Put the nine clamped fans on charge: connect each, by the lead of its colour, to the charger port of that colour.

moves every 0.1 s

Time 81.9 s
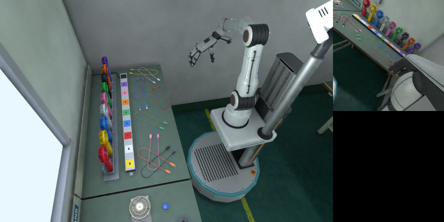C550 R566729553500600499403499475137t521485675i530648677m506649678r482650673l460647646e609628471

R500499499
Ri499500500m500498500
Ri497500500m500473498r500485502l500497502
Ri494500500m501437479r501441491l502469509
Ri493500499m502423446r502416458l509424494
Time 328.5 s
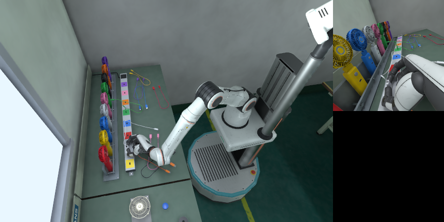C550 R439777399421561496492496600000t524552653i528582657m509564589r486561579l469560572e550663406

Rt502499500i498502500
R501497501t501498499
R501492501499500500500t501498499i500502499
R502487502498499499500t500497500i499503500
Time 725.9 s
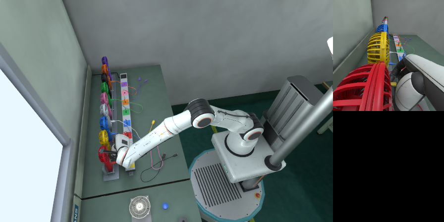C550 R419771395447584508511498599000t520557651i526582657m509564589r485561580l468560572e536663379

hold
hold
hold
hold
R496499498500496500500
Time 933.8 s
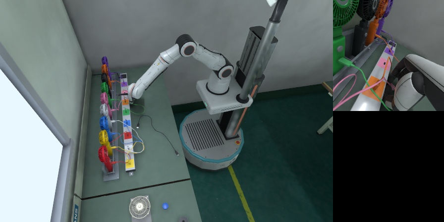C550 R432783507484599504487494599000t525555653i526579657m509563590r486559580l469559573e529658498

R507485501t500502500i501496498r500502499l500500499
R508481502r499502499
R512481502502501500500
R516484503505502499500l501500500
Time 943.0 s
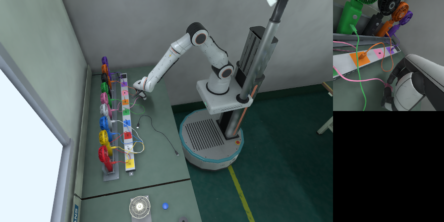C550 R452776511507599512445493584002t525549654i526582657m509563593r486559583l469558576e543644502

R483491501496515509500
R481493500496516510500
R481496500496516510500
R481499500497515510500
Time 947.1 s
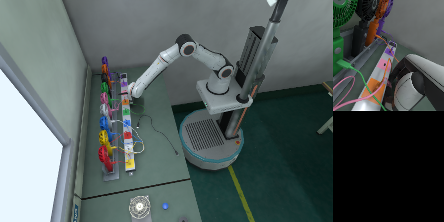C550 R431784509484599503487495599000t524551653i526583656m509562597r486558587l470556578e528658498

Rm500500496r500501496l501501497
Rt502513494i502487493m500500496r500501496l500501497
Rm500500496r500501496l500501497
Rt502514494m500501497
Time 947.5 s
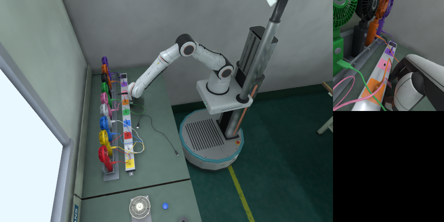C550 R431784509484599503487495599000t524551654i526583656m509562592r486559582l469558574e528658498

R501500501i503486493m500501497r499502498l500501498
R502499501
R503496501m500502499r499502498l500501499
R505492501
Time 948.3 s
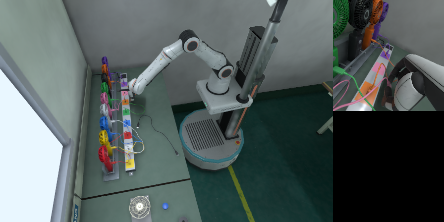C550 R434775510482598503487494599002t524551654i526583656m509564589r485561579l469559572e534652500

R503471510498501509500
R500473510498501514500
R498475511498501516500
R495477512497501517500
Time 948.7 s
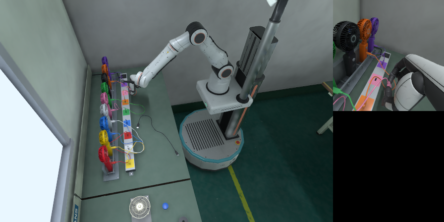C550 R433763514464593500489496599002t524551654i526583656m509564589r485561579l469559572e543643504

R491480514497502517500
R487483516497502517500
R483489515497501517500
R481495514497501517500
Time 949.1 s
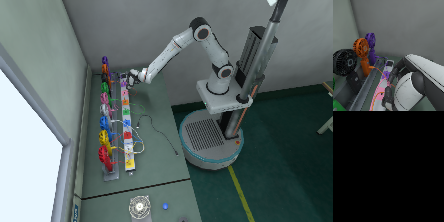C550 R426755520442581496491498600002t524551654i526583656m509564589r485561579l469559572e547640508

R481504512498501515500
R483512509499501513500
R488523504499501509500
R493529500
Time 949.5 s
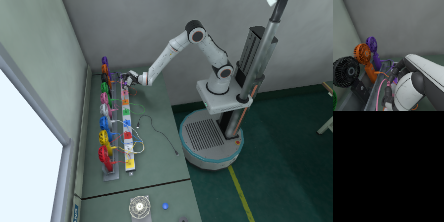C550 R417760524428569495493500600002t524551654i526583656m509564589r485561579l469559572e540645508

R497527498
R500520498500500501500
R501510499
R502503500
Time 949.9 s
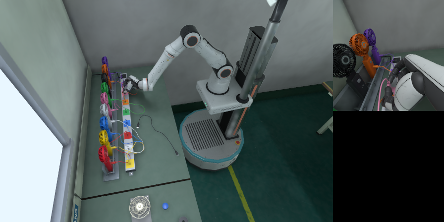C550 R416769523427568495493500600002t524551654i526583656m509564589r485561579l469559572e534650507

hold
hold
R501505500t502516493i502485492
R501510500499499500500t503517492i503484491
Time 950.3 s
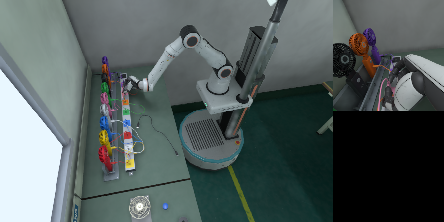C550 R417770523427568495493500600002t524551654i526583656m509564589r485561579l469559572e534650507

R501510500
R501506500
R502504500
R502503501
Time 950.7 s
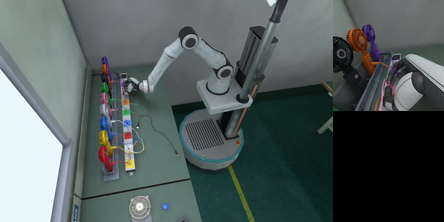C550 R417774523427568494492501600000t524552654i529583656m509564589r485561579l469559572e532652506

R500502500
R498501499
R499500500
R501500502
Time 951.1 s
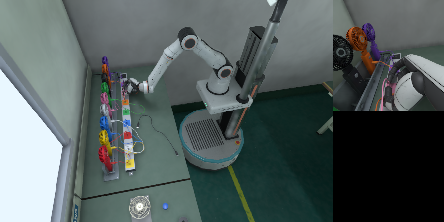C550 R416775523427568494492501600000t524552654i529583656m509564589r485561579l469559572e531653506

R503500502
R504500501
R502500499
R500500498
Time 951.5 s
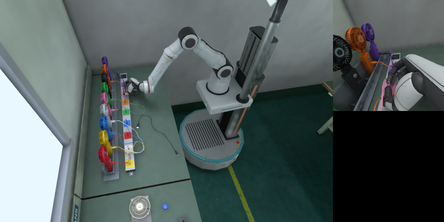C550 R417775523427568494492501600000t524552654i529583656m509564589r485561579l469559572e531652506

R499501499
R499501501
R500501502
R501502502
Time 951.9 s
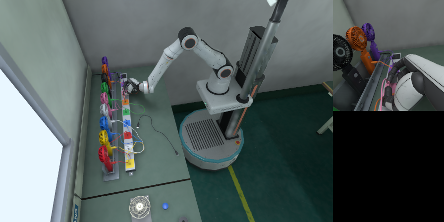C550 R417775523427568494492501600000t524552653i529583656m509564589r485561579l469559572e531653506

hold
R501503500
hold
hold
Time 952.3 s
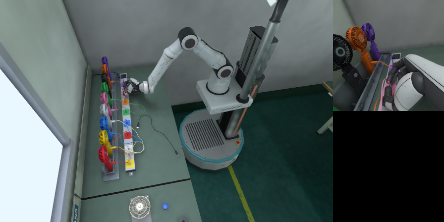C550 R417775523427568494492501600000t524552653i529583656m509564589r485561579l469559572e531653506

R501502501500500500500
hold
hold
R501500501
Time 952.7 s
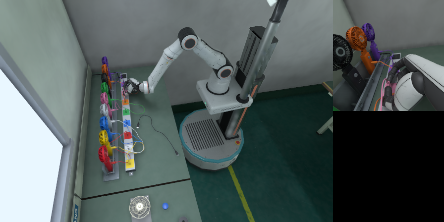C550 R417775523427568494492501600000t524552653i529583656m509564589r485561579l469559572e531653506

R501498501
R501497501
R501496500
hold
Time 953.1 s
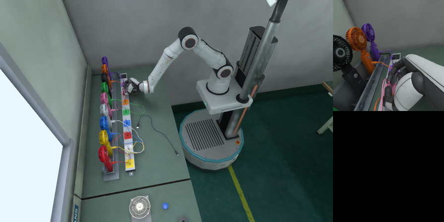C550 R417774523427568494492501600000t524552653i529583656m509564589r485561579l469559572e532652506

hold
hold
R501499501499501498500
R501499500498501496500
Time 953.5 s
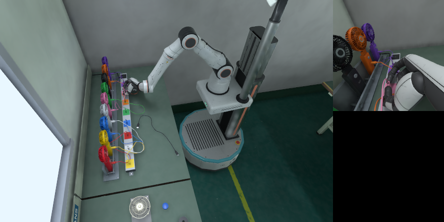C550 R417774523428570494493502600000t524552653i529583656m509564589r485561579l469559572e532652506

R501499499498501497500
R501500500
R501501501
hold
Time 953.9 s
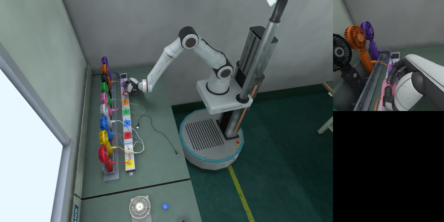C550 R417775523430571493494503600000t524552653i529583656m509564589r485561579l469559572e532652507

R501500500
R502500499
R501501500
hold
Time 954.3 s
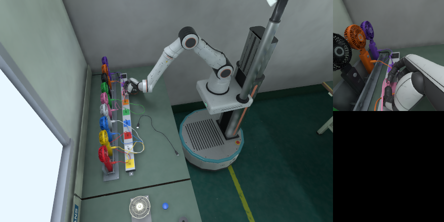C550 R417775522430571493494503600000t524552654i529583656m509564589r485561579l469559572e532652506

R500501501t502515493i499485492m500500499
R501501501
R501502501t503517492i501483491
hold
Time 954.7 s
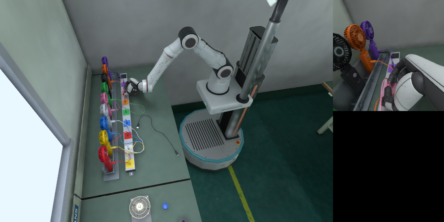C550 R417775523430571493494503600001t524551654i527583656m509564588r485561579l469559572e532652507

hold
hold
hold
hold
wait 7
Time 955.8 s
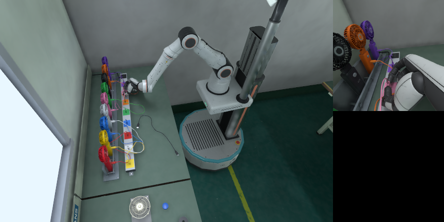C550 R417775522430571493494503600001t524551654i528582656m509564588r485561579l469559572e532652506

hold
hold
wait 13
R501502500t503519491i501481490
Rt503521489i502480488
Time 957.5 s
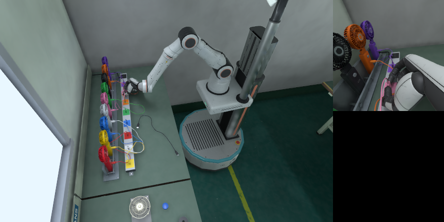C550 R417775523430571493494503600001t524551654i525583656m509564588r485561579l469559572e532652506

R502504500i503479488
R502505500
R502506500
R501507500t503522489
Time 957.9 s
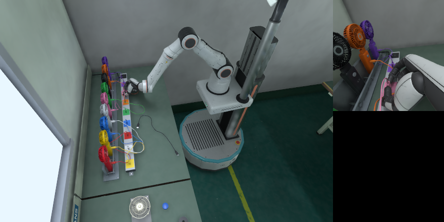C550 R417776522430571493494503600001t525551654i528582656m509564588r485561579l469559572e531653506

R501507500
R501507500
hold
R501507500
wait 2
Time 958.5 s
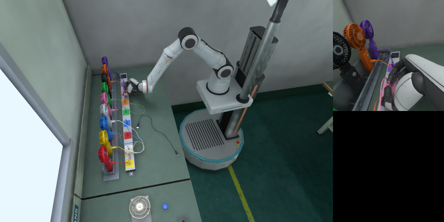C550 R417776522429571493494503600001t525551654i528582656m509564588r485561579l469559572e531653506

R501505501t503525487i503476486
R501504502
Rt503526486
R502506501
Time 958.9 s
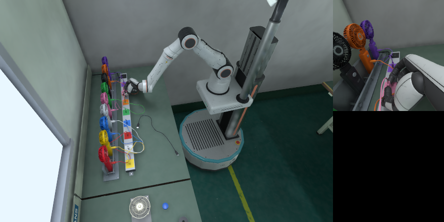C550 R417776523430571493493503600001t524551654i526582656m509564588r485561579l469559572e531653507

R502507501
R502508501
R502509501
R502510501
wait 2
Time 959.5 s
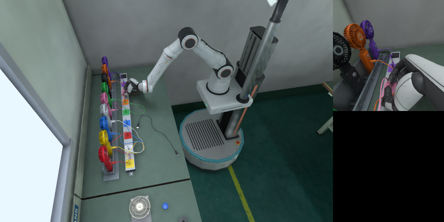C550 R417776523429570493493503600001t524551654i526583656m509564588r485561579l469559572e531653506

R502507501t503523488i504478487
R502504501t503521490i504480489
Rt503519491i503482490
R502504501t503518491i504483491
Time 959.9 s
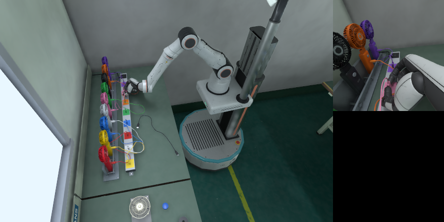C550 R417776523430571493493503600002t524551654i526582656m509564588r485561579l469559572e531653507

Rt502517492i503483492
Rt502517492i502484492
hold
Rt502516492i503485492
Rt502516493m500500501
Rt502511495i502490495m500499504r500499502l501499502
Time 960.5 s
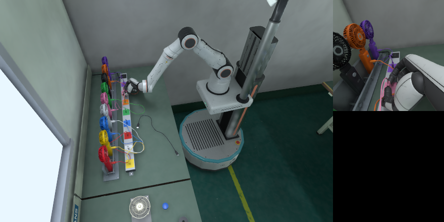C550 R417776523430571493494503600002t524551654i526582656m509564589r485561579l469559572e531653507

Rt501502498i500499498m500499508r500499506l501498505
Rt500495500i499505500m500496512r501495510l502496509
Rt500495501i499506501m500499511r500497511l501497509
Rt499494501i499506501
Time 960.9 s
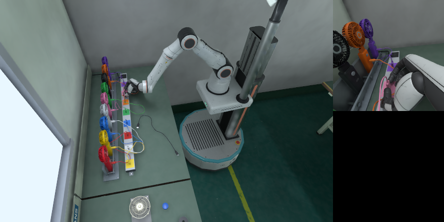C550 R417777523430571493494503600007t524546654i525588657m509561602r486557591l470555582e531653507

Rt500497501i500502501m500500503r500500503
Rt500499500m500500503r500500502l501500502
R501499500t500501500i500499500
hold
R501497500
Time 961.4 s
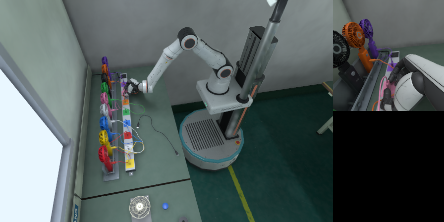C550 R417777523430571493494503600009t524545655i525589657m509562605r486557594l470555585e531653506

R501493500501499503500
R501490500501498506500
R501489500501499507500
R501489500502499507500
